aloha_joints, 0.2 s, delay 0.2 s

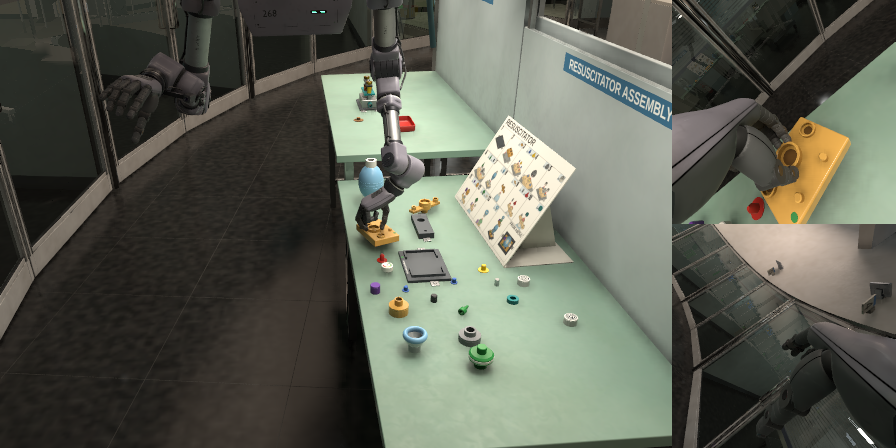R joints -20 14 135 -22 -36 16, 450 -344 547, 69 -31 -65, 71 12 69, 96, tips 15 -12 123, 26 105 124, 5 106 125, -16 106 122, -40 102 103. L joints -40 6 88 50 -60 -122, 0 207 60, 1 0 -100, 9 100 0, 33, tips 14 -21 124, 22 -68 126, 5 -69 125, -11 -40 62, -27 -38 57. Torso joints 718. Base. Camera 1662 25 916, -89 4 -45, 5 100 -2
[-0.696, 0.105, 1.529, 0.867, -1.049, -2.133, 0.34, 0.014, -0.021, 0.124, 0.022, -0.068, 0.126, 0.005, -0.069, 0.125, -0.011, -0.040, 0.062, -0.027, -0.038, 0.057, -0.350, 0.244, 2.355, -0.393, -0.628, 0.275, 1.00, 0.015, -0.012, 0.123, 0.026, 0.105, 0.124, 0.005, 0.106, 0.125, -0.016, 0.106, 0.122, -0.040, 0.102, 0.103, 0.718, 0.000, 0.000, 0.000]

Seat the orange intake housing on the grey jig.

[-0.829, 0.137, 1.720, 0.945, -0.917, -1.880, 0.18, 0.018, -0.054, 0.114, 0.021, -0.051, 0.120, 0.005, -0.054, 0.119, -0.011, -0.040, 0.058, -0.027, -0.038, 0.055, -0.350, 0.243, 2.354, -0.393, -0.627, 0.274, 1.00, 0.015, -0.012, 0.123, 0.026, 0.105, 0.124, 0.005, 0.106, 0.125, -0.016, 0.106, 0.122, -0.040, 0.102, 0.103, 0.718, 0.000, 0.000, 0.000]
